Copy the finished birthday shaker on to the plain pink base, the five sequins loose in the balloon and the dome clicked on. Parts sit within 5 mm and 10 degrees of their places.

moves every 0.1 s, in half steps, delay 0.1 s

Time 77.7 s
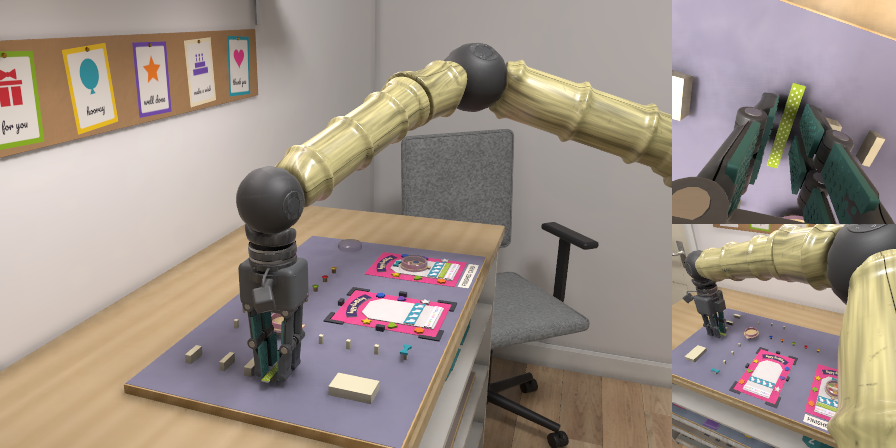C519 R480614444499600500407499536016e561528529

hold
hold
hold
R500490500
R502480501
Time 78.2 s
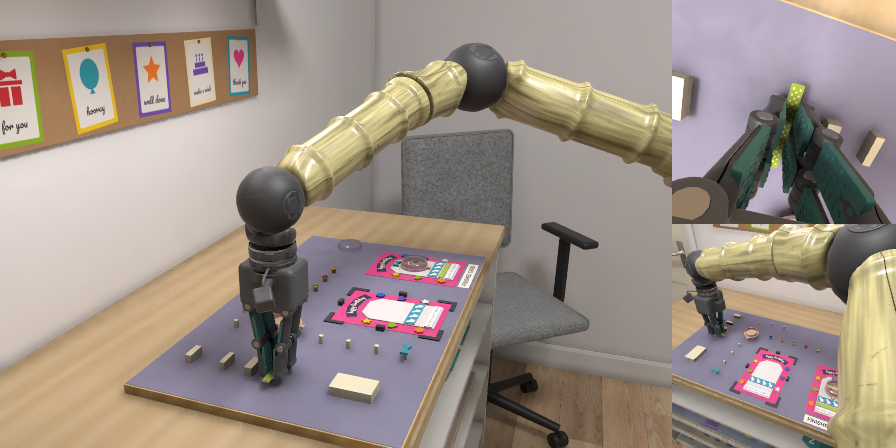C519 R480614444499600500407499536010e561528529

R514470513e512472513
R530466524
R552470541
R571482556
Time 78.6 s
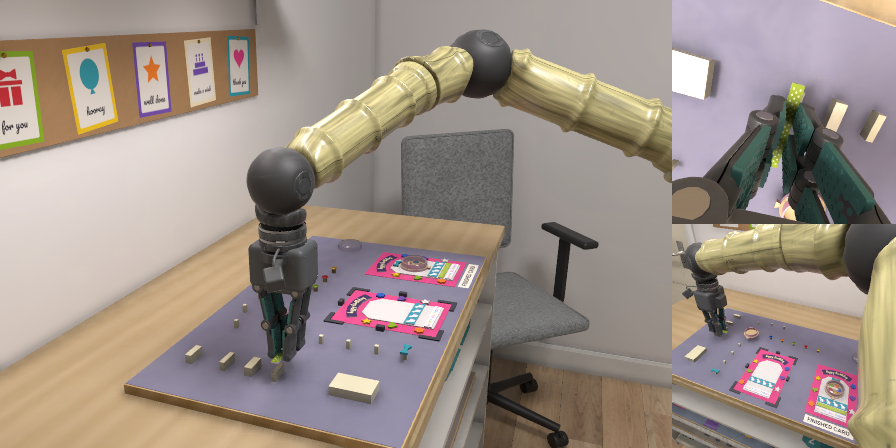C519 R485608448499600500407499536010e564523532

R579492564
R581496564
R583500563
R584500565
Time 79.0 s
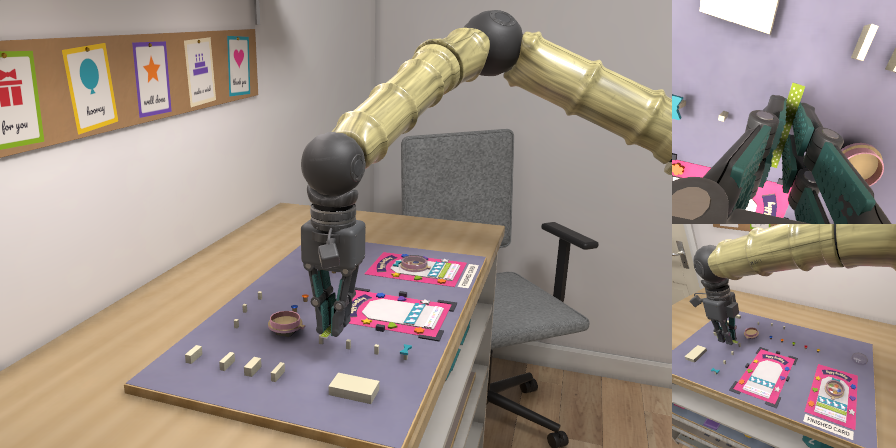C519 R502606461498600500407498536010e573515549

R584500567
R582500565
R581502564
R581504564
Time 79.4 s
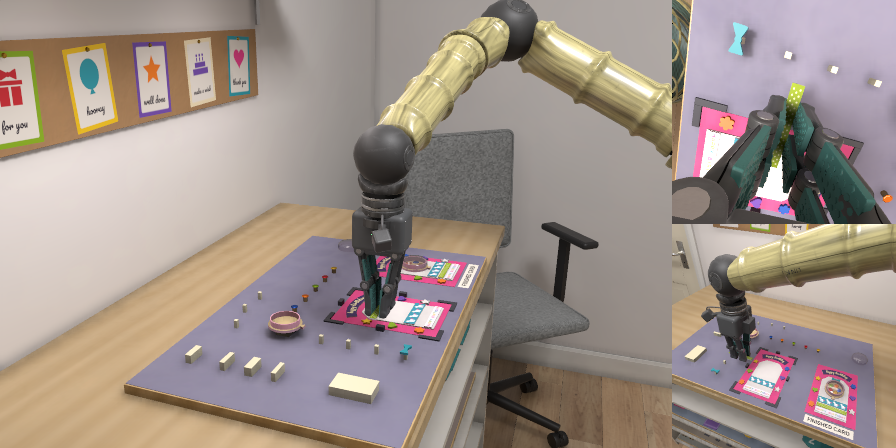C519 R520606475498600500407498536010e584510566

R576512561
R568522553
R546532536
R524538518
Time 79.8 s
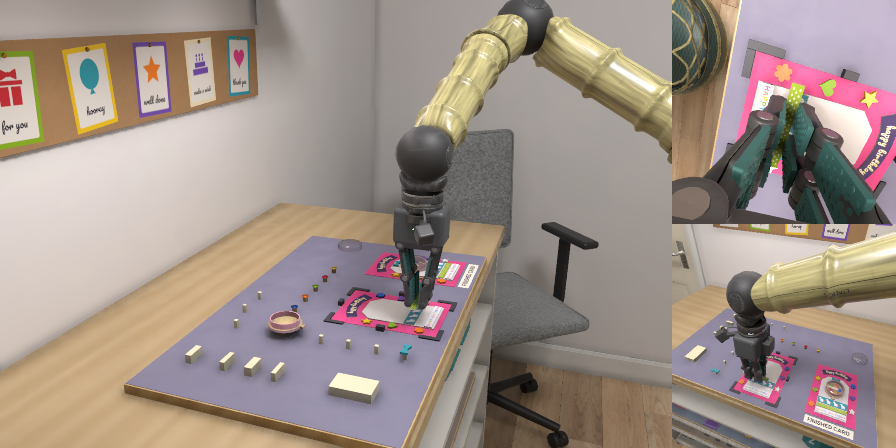C519 R536610488498600500407498536010e596508580

R508532506
R502518499
R500506500
hold
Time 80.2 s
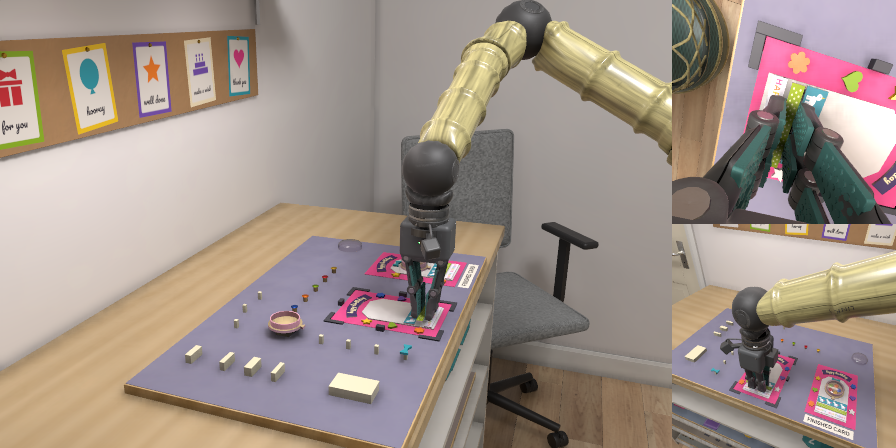C519 R538615489499600500407499536010e596510582

hold
hold
R500500500500500500505
hold
hold
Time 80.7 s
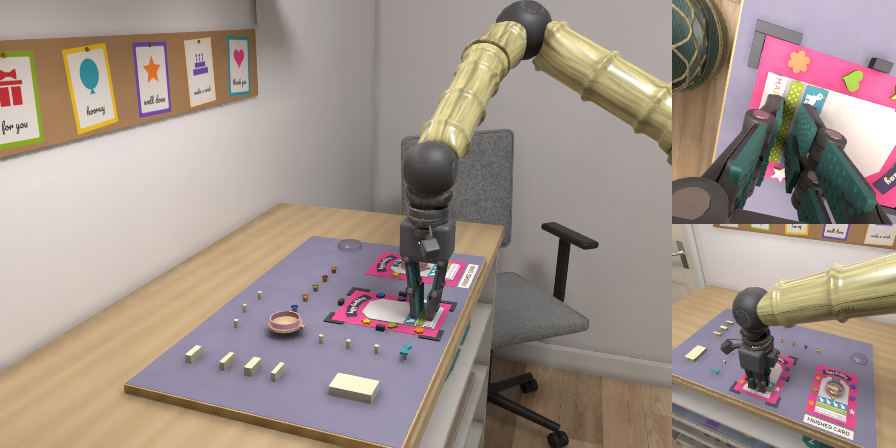C519 R538616489499600500407499536015e596510582

hold
R501498498
hold
R508496498
R519498494
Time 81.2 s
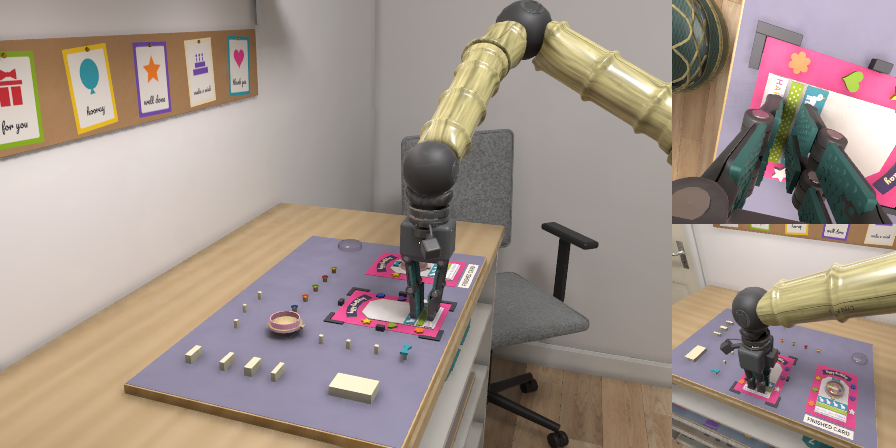C519 R538615489499600500407499536015e596510582

R521500492
R511504495
R503506497
R500506500
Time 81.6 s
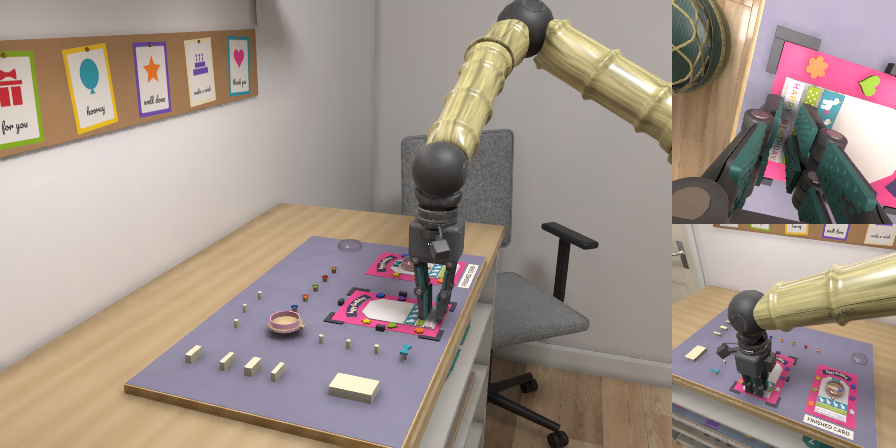C519 R541616488499600500407499536015e596509582

hold
hold
R500492500
R499480498500500500503
R494466485
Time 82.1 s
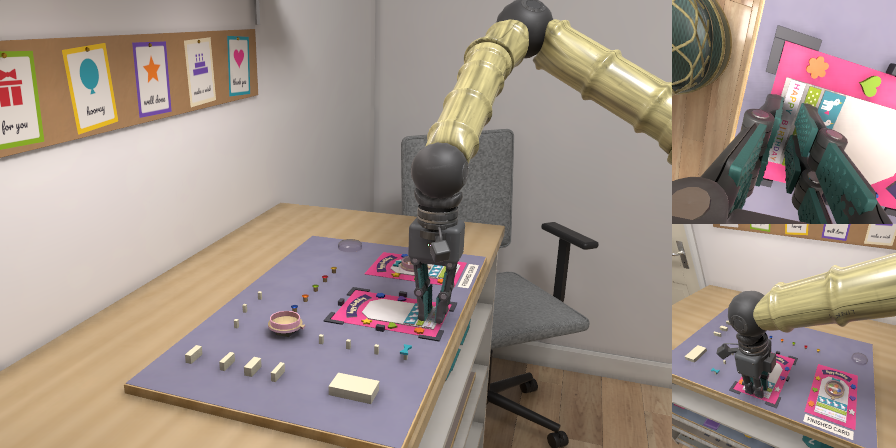C519 R541616488499600500407499536015e597509582

R487458469500500500507
R474466441
R464480421
R459492410
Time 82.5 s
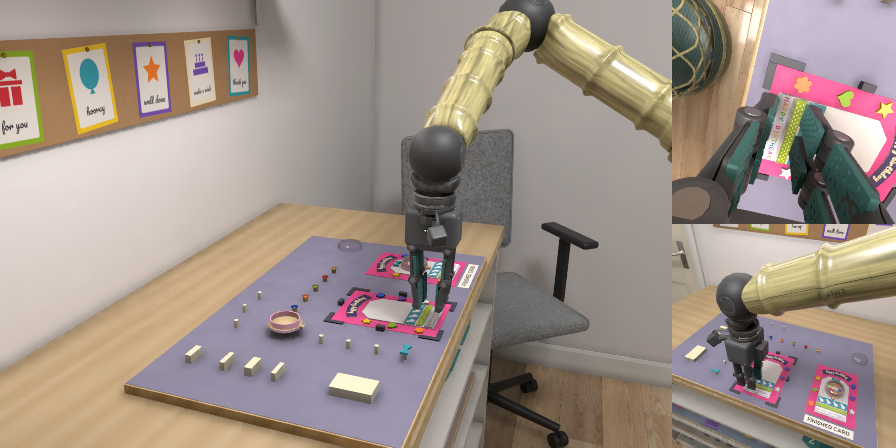C519 R538608481499600500407499536023e594506577

R459498412
R466502420
R472504435
R481510456
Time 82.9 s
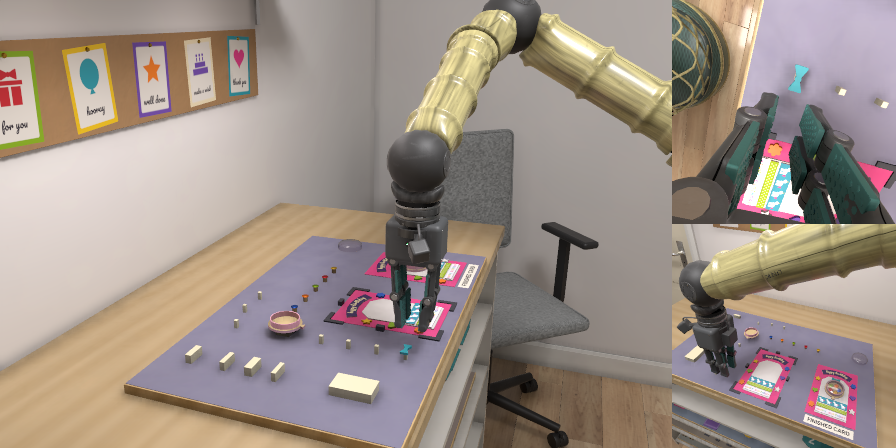C519 R529607462499600500407499536023e583506561

R488512474
R495508489
hold
hold
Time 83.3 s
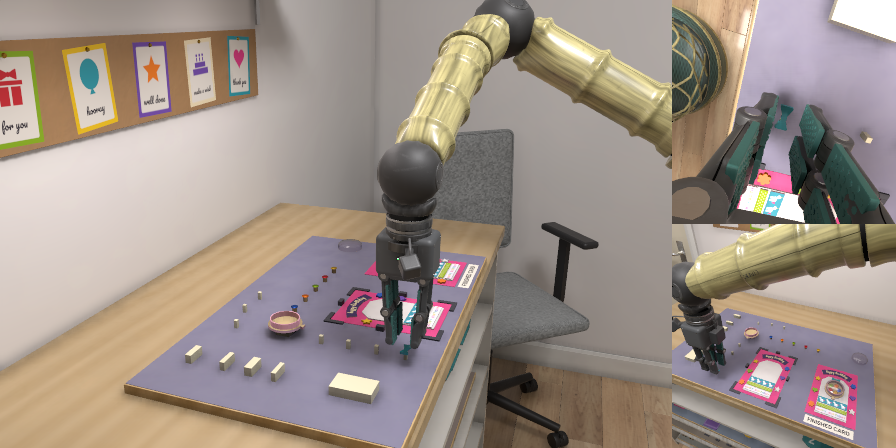C519 R526609456499600500407499536023e579508554

hold
R500510500
R500522500
R500522500
